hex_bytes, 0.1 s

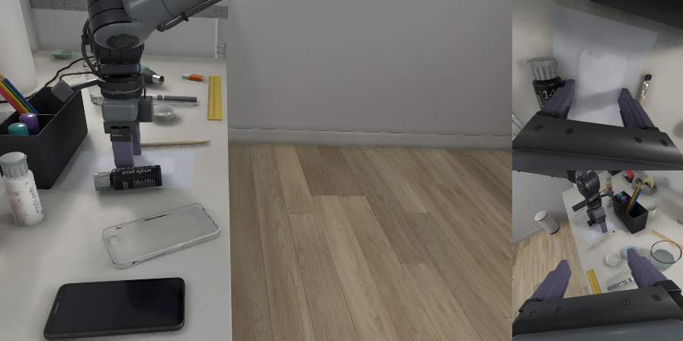R -149 121 959, -8 53 -84, -98 12 17, 94. L -200 359 613, 0 100 0, -13 0 99, 73. Base. Camera 374, 3 51 86, 100 -7 0

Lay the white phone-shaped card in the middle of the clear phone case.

80080080080080080000080180080D800800800393800800800
